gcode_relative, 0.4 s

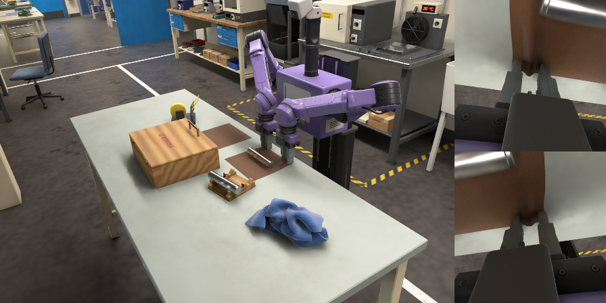R 360 94 893, 1 0 -100, 3 -100 0, 24. L 356 239 893, 1 0 -100, 3 -100 0, 24. Base. Camera 1118 1264 1644, -38 -79 -48, -88 47 -8

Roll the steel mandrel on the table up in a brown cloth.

T1 G91 G1 X-0.2 Y3.3 Z0.0 A0.0 B-0.1 C0.0 S15.7
T2 G91 G1 X0.1 Y-3.9 Z0.0 A0.4 B0.1 C0.0 S16.0
